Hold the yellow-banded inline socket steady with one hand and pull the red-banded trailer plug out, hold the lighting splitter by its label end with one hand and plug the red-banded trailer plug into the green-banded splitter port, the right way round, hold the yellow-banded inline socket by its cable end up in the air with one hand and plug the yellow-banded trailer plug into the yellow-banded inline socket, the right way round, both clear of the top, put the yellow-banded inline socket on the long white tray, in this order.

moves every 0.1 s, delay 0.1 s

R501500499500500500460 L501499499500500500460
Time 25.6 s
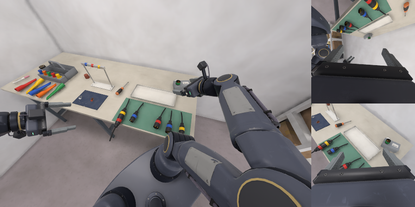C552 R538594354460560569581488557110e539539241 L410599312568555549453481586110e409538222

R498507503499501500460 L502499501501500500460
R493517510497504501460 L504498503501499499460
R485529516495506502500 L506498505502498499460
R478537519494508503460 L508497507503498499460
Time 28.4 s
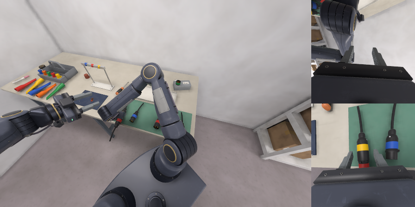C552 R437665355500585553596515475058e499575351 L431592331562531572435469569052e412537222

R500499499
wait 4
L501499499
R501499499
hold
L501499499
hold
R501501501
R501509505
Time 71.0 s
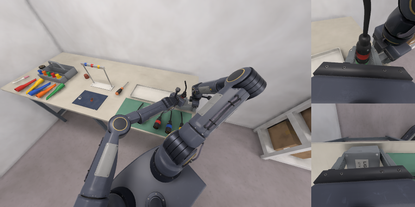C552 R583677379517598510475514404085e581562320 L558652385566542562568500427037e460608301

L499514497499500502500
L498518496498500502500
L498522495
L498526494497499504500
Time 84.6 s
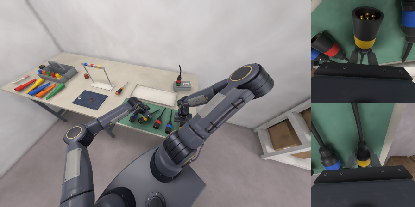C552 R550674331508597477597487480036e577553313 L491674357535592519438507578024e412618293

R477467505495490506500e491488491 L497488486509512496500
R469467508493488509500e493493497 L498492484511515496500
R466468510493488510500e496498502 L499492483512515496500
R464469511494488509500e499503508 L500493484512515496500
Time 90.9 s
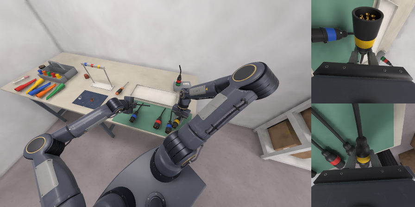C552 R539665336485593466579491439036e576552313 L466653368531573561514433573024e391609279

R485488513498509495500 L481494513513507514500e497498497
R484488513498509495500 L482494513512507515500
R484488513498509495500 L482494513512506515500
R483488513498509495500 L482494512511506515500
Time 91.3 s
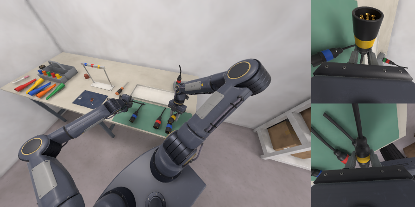C552 R532660342487593465568483429036e573552317 L458651375523566572537426556024e389607277

R482488514498509496500 L483495511511506515500
R482487514498509496500 L484495511510505516500
R481487515498509495500 L483495511510505517500e500499500
R481487514499509495500 L484495510510505516500
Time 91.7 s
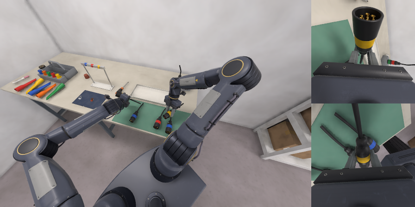C552 R526656348488592463558477422036e570552321 L451649380516560579555429543024e389605277

R479487515499509495500 L484497510510505517500
R479486515498509495500 L485496510510504517500
R480487515498509495500e492509516 L487496509509503517500
R479487515499509495500e492508515 L487496509508503517500
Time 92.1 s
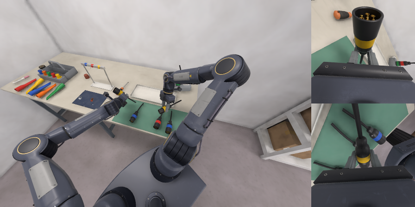C552 R518651355490592462546471416036e566554327 L445648385508551586574439529024e389605276

R479487514499509495500 L487497508508503518500
R478486514499509495500 L487496508508502518500
R479487514499508495500 L489498506508502518500e502507503
R479487514499508495500 L489497506507502518500
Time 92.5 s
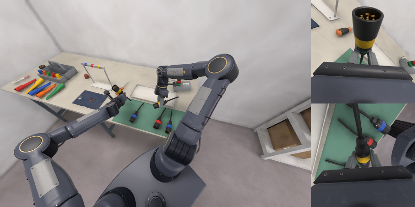C552 R508645362492592462531466411036e561557334 L439647389499540592590460519024e390605278

R478487514499509495500 L489498506507501518500
R478488513499509495500 L491498506506500518500
R478488513499509495500 L491498505506500519500
R479488512499509495500 L492497504506500520500
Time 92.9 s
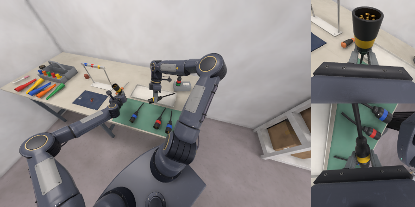C552 R500641367493592461519463409036e556559339 L435647392492532595597480515024e391606279

R479488511499509495500 L492497503506499519500e506505506
R479488511499509495500 L493497503505499519500
R479489511499509495500 L494498502505498519500
R481490509499509495500 L496498501504498519500
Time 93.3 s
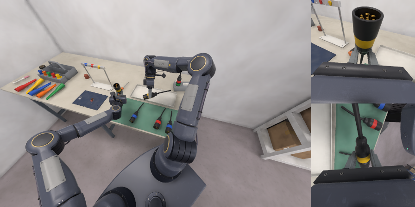C552 R490636374495591460502460408036e547562345 L432646394483519597598509515024e395607282

R481490509499509495500 L497498501504497519500
R481490508499509494500 L496497500504497519500
R482490507500509494500 L498498499503496519500
R483491506500509495500 L499498498503496519500
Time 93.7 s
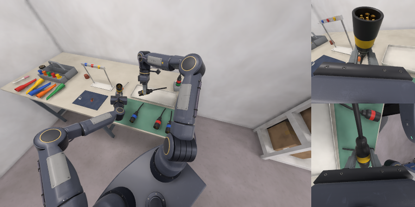C552 R483633377497591459489458410036e540564348 L431646395477510597593532519024e398606284

R483491505500509495500e482510508 L500497498503495519500e513503509
R484493504499508495500e482510507 L500497497503495519500
R484493502499509495500e481508506 L502498496502494519500
R485494501499509495500 L504497495502494519500
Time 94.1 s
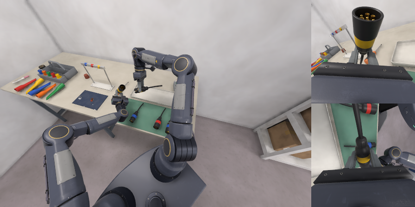C552 R477629380498591458474459412036e534566350 L430645394470499595580554526024e403606288

R487498501500506496500 L504497495502494518500
R487501501500503497500 L504496494501493518500
R490502500 L505497494501493515500
R493502500500501500500 L505498495501495512500
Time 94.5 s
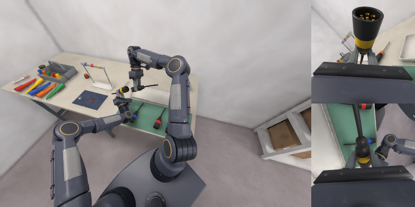C552 R471628381500590457464460416036e527568352 L432644393463487592560573534024e410606292

R496501499 L503498495500496508500
R497500499 L502498496500498505500
L501498498500499502500
hold
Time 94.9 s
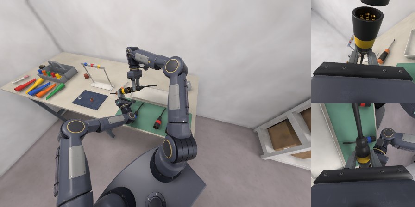C552 R469629382499590457463460416036e525569352 L434643391460482590548580537024e414606294

hold
L500499498
hold
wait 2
R498499498502500499500
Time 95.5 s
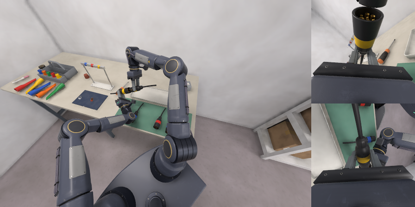C552 R468629382499590457463460416036e525569352 L434643391460482590547580537024e414606294

R496499498505499497500
R495498498505499497500
R495499499
R496501500501500500500
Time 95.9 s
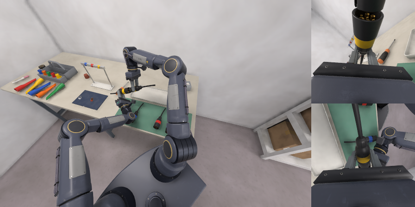C552 R467629382503592462463465414036e524568352 L434643391460482590547580537024e414606294

R495502500501500500500
R495501499
R495501499
R495502499
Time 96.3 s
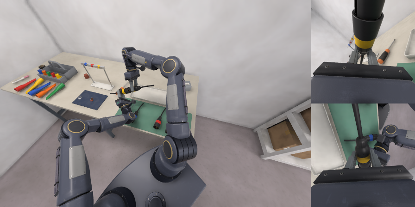C552 R465630382503593463463466413036e522568352 L434643391460482590547580537024e414606294

R495502500
R495501500
hold
hold
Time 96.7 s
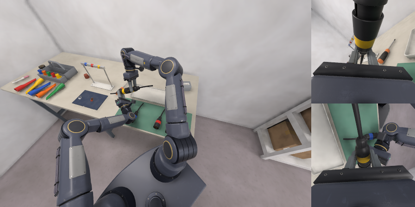C552 R463631383503593462463466414036e520570353 L434643391460482590547580537024e415606294

hold
R495501499 L503498499
R489504500500500501500 L506496499501501500500
R485505500 L509495500501502501500
R485506499501500502500 L512494499501503501500
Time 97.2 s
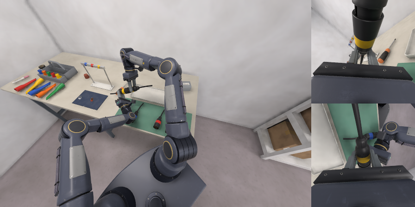C552 R461632383503592462463465414036e518572353 L433644392459482589547580538024e415606294

R484506499502500503500 L515492499502504501500
R483506499 L519491499502505501500
R483506498501500504500 L521490499
R484505497 L522491498
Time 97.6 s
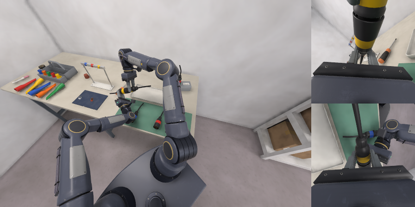C552 R459633384504593462463467413037e516573354 L433643392459482589547580538024e415606294

hold
L520491498
R490503497 L515493497
R494502497501500503500 L510496496501502501500
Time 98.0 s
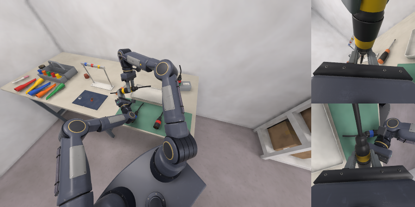C552 R459633384504593462463466413036e515573354 L433643392459482590547580537024e415606294

R499500497500500501500 L504499496501501500500
R502498498 L499501496500500500500
R502498498500501500500 L497501497
hold
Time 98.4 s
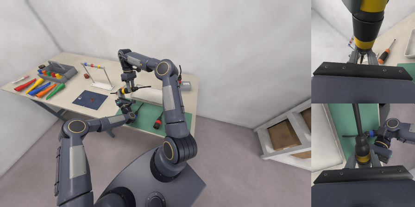C552 R459634383503593462463466413036e516572354 L434643392460482590547580537024e415606294

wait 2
R501498499 L498500498
L500499498500500500530e497504499
R500499498 Le497504499
hold
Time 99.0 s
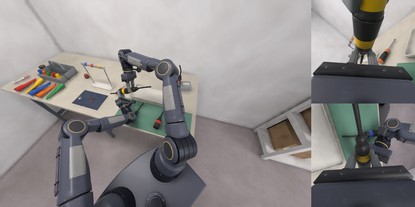C552 R459634383503592462463466414036e516572354 L434644391460482590547580537024e414606294

hold
R500498499
hold
L500499498
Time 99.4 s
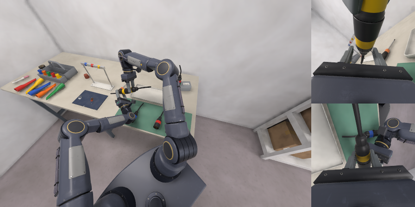C552 R459634383504593462462466414036e516572354 L434644391460482590547580537054e414606294

L503500491
L507502483
L511504474
R502499499501500501500 L512504471
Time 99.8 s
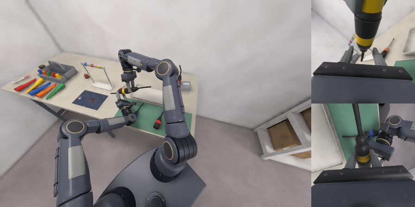C552 R459634383504593462462466414036e516572354 L436644387460482590547580537054e414606293

R511504504504500503500 L508502479
R523509510507500504500 L504500490
R537514517510500506500 L501499497
R545516521512501507500 L500499499500500501500
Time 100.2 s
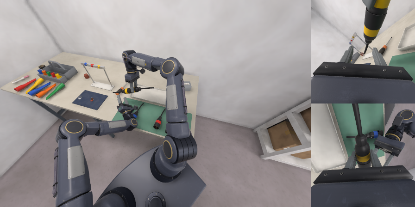C552 R468638387499596470464472411036e526569352 L439646380460482590547580537054e413605293

R549517522513501507500 L499498499
R547517521513501507500 L498497499
R547520522514500507500 L497498499
R545523521514500507500 L498498499499500500500
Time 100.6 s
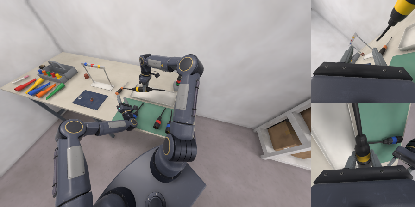C552 R485645396490599486465484408036e540565349 L438645380460482590546581537054e413605293

R543529520514501507500e535502491 L498498499
R537533518515501507500e532507494 L498498499499500501500
R527542515515501507500 L498499500
R518546511515501507500 L498498500
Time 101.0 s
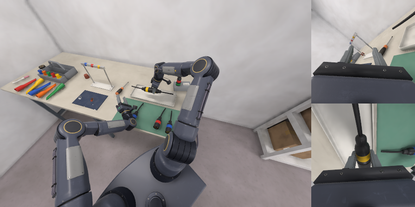C552 R502658405480598507465500406036e554565344 L437645381460483590546581536054e412604293

R508541505509501505500 L498498500
R502533500504500502500 L498498499
R499522498 L498498499
R499512498 L498498499500500501500
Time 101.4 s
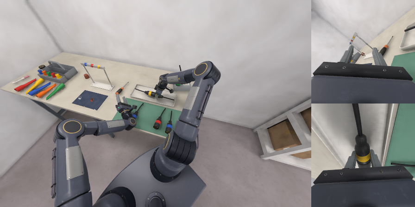C552 R505675407475595518464508407036e559571346 L436645381460483590546582536054e412604293

R500504499
hold
hold
R500500499500500500513
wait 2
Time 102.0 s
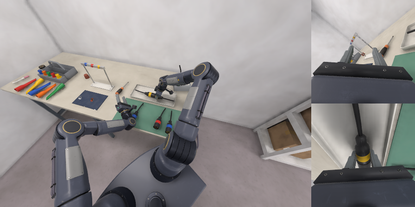C552 R505677407475595518464508407036e559573348 L436645381460483590545582535054e412604293

hold
R500497498 L500498497
R502488496 L500496492
R505477494 L499493486
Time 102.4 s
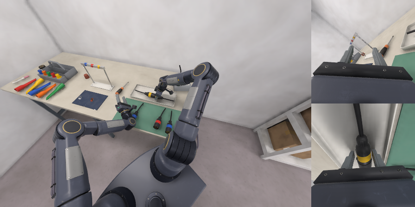C552 R505677407475595518464508407049e559572347 L436644381460483590545582535054e411603292

R509466492 L498490479e489492493
R512461488 L498489475e488490492
R513461481 L498488473e487489491
R513465474 L498487474500500500500
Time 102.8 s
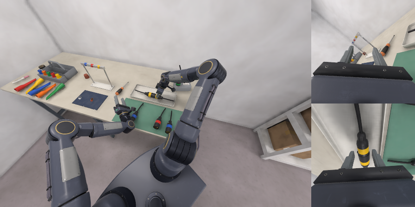C552 R508665404475595518464508407049e562565341 L435641374461483590545582535054e408600290

R514469469 L497487473
R513472468 L498488474
R512476471 L499490477
R509481478 L499492483
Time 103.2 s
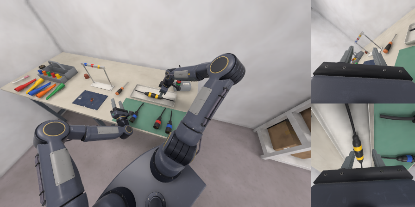C552 R514652392475595518464508407049e564552327 L435637363461483590545582535054e404595287

R505489487 L499495490
hold
R500499499
hold
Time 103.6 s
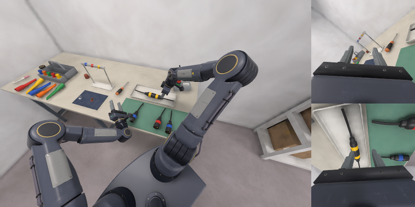C552 R516647387475595518464508407049e564547320 L434634359461483590545582535054e402593285

hold
hold
hold
hold
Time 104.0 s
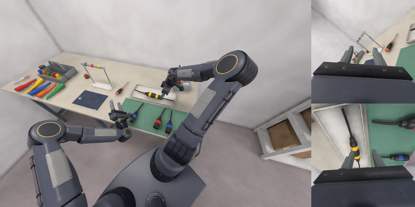C552 R516647387475595518464508407049e564547320 L434634359461483590545582535054e403593285

hold
hold
hold
hold
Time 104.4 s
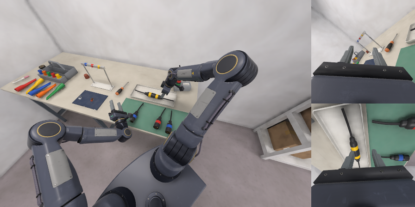C552 R516647387475595518464508407049e564547320 L434635359461483590545582535054e403593285

done
